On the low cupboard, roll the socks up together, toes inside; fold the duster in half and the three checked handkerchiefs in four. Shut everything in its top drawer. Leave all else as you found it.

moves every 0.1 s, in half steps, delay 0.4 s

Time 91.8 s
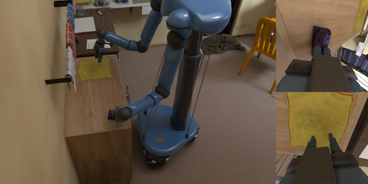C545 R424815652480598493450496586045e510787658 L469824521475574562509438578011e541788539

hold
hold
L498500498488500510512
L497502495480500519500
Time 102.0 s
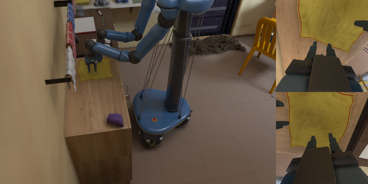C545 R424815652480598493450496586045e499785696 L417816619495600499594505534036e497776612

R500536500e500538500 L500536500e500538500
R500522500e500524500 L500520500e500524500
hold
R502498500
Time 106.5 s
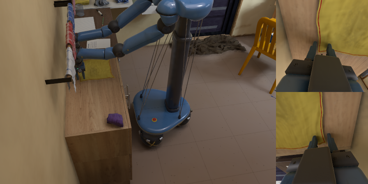C545 R383832663504600500402504482036e456762688 L394831615504600500598496518036e471761610

L500500500
hold
hold
hold
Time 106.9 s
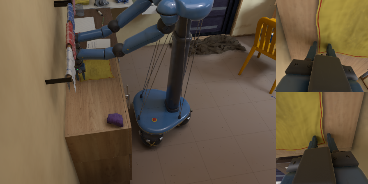C545 R383833663504600500402504482036e456761688 L394833615504600500598496518036e470761610

R502500500
hold
hold
hold
hold
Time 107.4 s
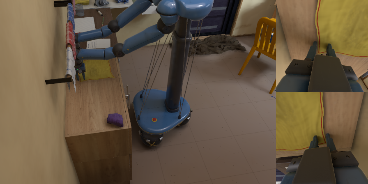C545 R383833663503600501402503482030e456761688 L394833615504600500598496518034e471761610

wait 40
R502500500500500500493 L500500500500500500491
R504500501 L504500501
R506500501500500498486 L506498501500500498490
R508500501 L508498501
R508502501500500498492 L508500501500500498490
R508500501501500496492 L510502502501500496490
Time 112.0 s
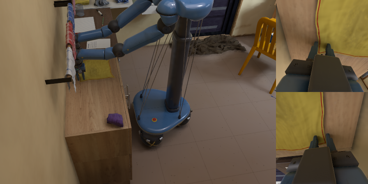C545 R383833663504600501402504482030e456762688 L394833615504600500598496518030e470761610

R508502501501500496495 L508500501501500496495
R510500502501500494500 L508498501501500494495
R512500502501500492500 L512498502501500492495
R508500501
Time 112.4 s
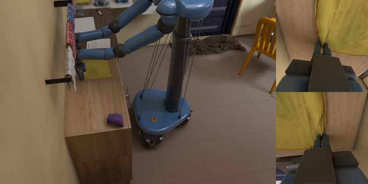C545 R385833663505600501402505482006e457763688 L396833615505600501598495518009e471762610

hold
hold
hold
hold
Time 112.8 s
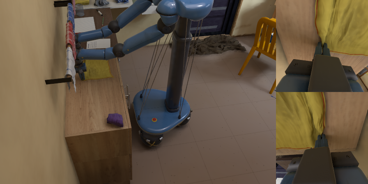C545 R386833663508600501402509482002e456762688 L397833615509600501598491518008e471761610

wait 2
R502490500499500508500 L502490500498500510500
R504478501497500518500 L504478501497502518500
R510470502498500520500 L512472502496502520500
R512466502498500520500 L513466504498500520500
R516462503496500520500 L517462505498500520500
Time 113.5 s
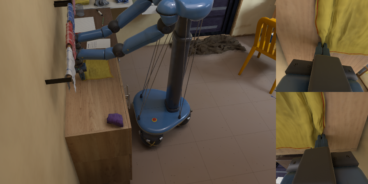C545 R387833663510600502402510482002e456762688 L398833615510599501598490518006e471761610

R520460504496500520500 L520460504496500520500
R523460506497500518500 L524460504497500518500
R529460507497500518500 L528462505497500518500
R533468506497500518500 L531468506497500518500
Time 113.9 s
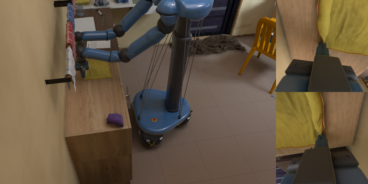C545 R388827663496600500402496482002e466774691 L399827616496600499598504518003e481774611

R535476506497500518500 L535476508497500518500
R539480507497500518500 L541480510497500518500
R545482508497500518500 L545484508497500518500
R547486509497500518500 L547486509497500516500
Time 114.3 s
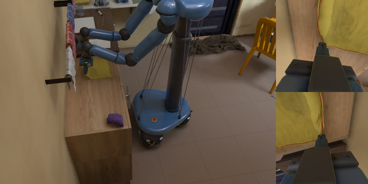C545 R394818665481598497403481482002e476783694 L404818617481598497597519517003e492783611

R549488509497500518500 L547488511497500516500
R547492511497500516500 L545492508497498516500
R545498510497500514500 L545498508497500516500
R545506508497500514500 L543504508496500513500
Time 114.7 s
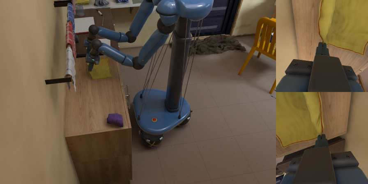C545 R403813666468594495407467483002e489791697 L413813618467594495593533517003e505791612

R545512508497498514500 L543512510498500512500
R543516510498498512500 L543516510498500512500
R541520510498500512500 L541520508497500514500
R539522507498500512500 L537522507497500514500
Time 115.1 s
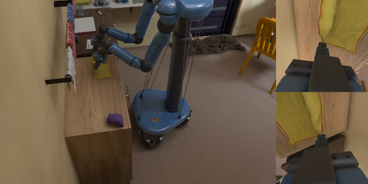C545 R413811669456590492412456484002e503797702 L424811620456589493588545516003e519796612

R535522506498500512500 L535524506498500512500
R531522506498500510500 L531522506499500508500
R530522505499500508500 L529522507499500506500
R528524505499500506500 L525524507499500506500
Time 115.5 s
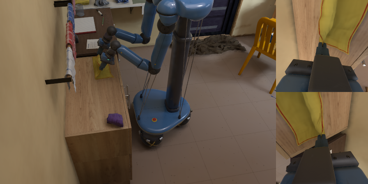C545 R423815671448585491417447484002e517800708 L433814622447584491583554515003e533800610

R525524507499500506500 L526524505499500506500
R523524506499500506500 L524524504499500504500
R522524504499500504500 L522524504499500504500
R520526504499500504500 L518526503499500504500
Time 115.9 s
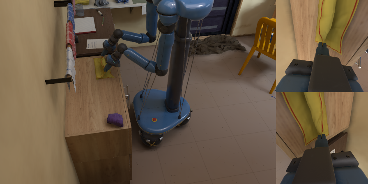C545 R430819672442580489421441485002e530801714 L440819624442580490579559514003e545801607

R516526503499500504500 L516526503499500504500
R508516501499500504500 L510516502
R502504500
hold
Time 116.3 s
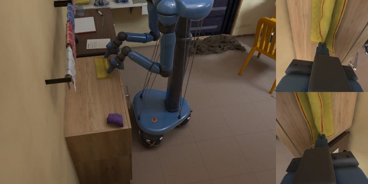C545 R435825673439578489423438485002e537800719 L445825625439578489577562514003e553800603

hold
hold
hold
R500498500
